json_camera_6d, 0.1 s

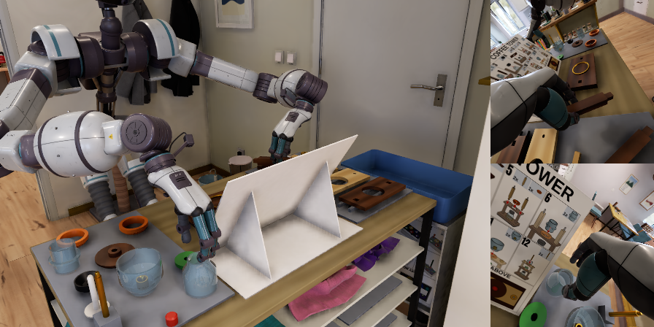R -103 168 826, 5 93 36, 64 24 -73, 60, tips 21 18 153, 30 98 154, 6 98 154. L 121 -17 1298, -7 90 43, 53 -33 78, 18, tips 22 -39 153, 33 -78 154, 9 -78 154. Base. Camera 588, -3 -93 -38
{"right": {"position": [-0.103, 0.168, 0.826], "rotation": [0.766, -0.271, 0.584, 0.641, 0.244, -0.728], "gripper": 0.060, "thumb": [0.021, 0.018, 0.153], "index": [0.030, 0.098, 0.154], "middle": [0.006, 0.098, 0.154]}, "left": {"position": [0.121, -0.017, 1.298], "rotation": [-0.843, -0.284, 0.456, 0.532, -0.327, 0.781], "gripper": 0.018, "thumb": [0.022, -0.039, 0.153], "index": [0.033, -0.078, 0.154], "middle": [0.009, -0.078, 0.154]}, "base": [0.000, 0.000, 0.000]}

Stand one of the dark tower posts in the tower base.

{"right": {"position": [-0.103, 0.167, 0.826], "rotation": [0.766, -0.270, 0.584, 0.641, 0.244, -0.728], "gripper": 0.060, "thumb": [0.021, 0.017, 0.153], "index": [0.030, 0.099, 0.155], "middle": [0.006, 0.098, 0.154]}, "left": {"position": [0.099, -0.027, 1.279], "rotation": [-0.904, -0.130, 0.408, 0.428, -0.328, 0.842], "gripper": 0.003, "thumb": [0.026, -0.074, 0.139], "index": [0.031, -0.060, 0.148], "middle": [0.008, -0.061, 0.147]}, "base": [0.000, 0.000, 0.000]}
